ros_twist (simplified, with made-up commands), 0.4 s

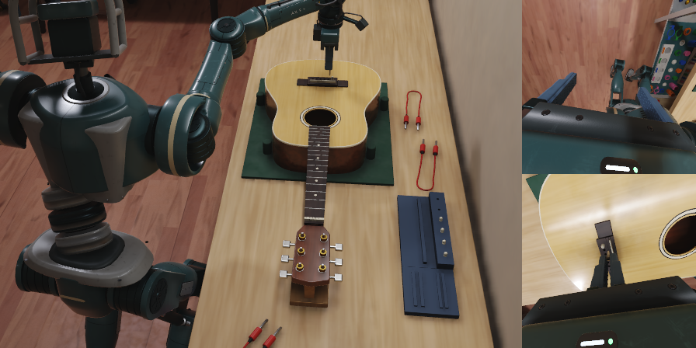R 552 -434 161, -1 0 -100, -99 -17 1, 6. L 308 281 344, 0 0 -100, 0 -100 0, 110. Base. Camera -1027 -720 1119, 73 23 -65, 28 -96 -2

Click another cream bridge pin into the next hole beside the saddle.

right_twist: {linear: {x: 0.012, y: 0.009, z: -0.010}, angular: {x: 0.00, y: 0.00, z: 0.00}}
right_gripper: {position: 0.000}
left_twist: {linear: {x: 0.000, y: 0.000, z: 0.000}, angular: {x: 0.00, y: 0.00, z: 0.00}}
left_gripper: {position: 0.110}
cmd_vel: {linear: {x: 0.000, y: 0.000}, angular: {z: 0.000}}
